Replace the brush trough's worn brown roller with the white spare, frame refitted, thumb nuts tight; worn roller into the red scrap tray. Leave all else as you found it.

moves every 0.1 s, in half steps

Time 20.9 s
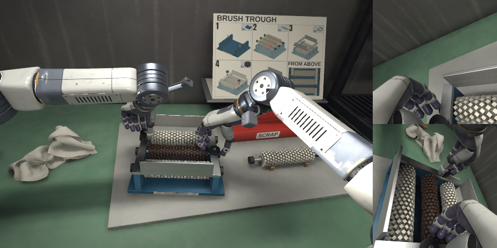C535 R521600369500600500411500546040t515519625i521574626m504574626r488575622l472576610e573564286 L472600388500600500551500414040t515481625i521426626m504426625r488425622l472423610e403553348

hold
R493500516e493488512 L503500518
R486500533e484486531 L506500536
R480500537e482492535 L502500542
R473502527 L490500539
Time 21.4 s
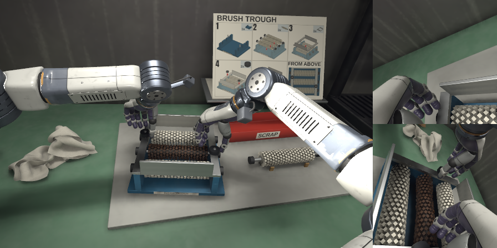C535 R519600374500600500411500546044t514515625i521574626m504574626r488575622l472576610e570562290 L473600392500600500551500414044t514485625i521426626m504426625r488425622l472423610e406554348

R467500514t501506499 L477500529t501494499
R462498500t502507499 L467500520t500493499
R465498484t504508499 L462500504t498492499
R472498469t507507500 L461500488t495493499
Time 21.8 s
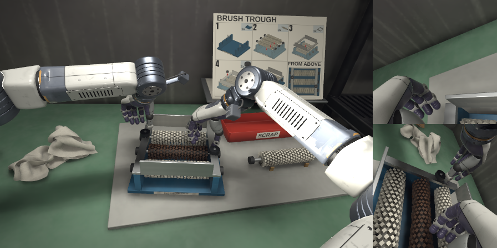C535 R514600375500600500411500546040t508519624i521574626m504574626r488575622l472576610e569562293 L469600397500600500551500414039t521479624i521426626m504426625r488425622l472423610e402554349

R484498455t510505500 L462500468t492497500
R497500446t511499501 L472500455t491502500e462492504
R524502457t508495501 L499500450t492506501
R545502478t501495501 L526500459t498505501
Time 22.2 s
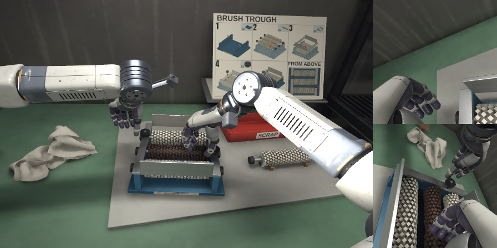C535 R512599367501600500411500546035t519524624i521574626m504574626r488575622l472576610e572563287 L463600390500600501551500414035t513476624i521426626m504426625r488425622l472423610e395553350

R548502506t497496501e507498484 L545502480t502504501
R541502522 L546502500
R523500521t497498500 L532500504
R508500510
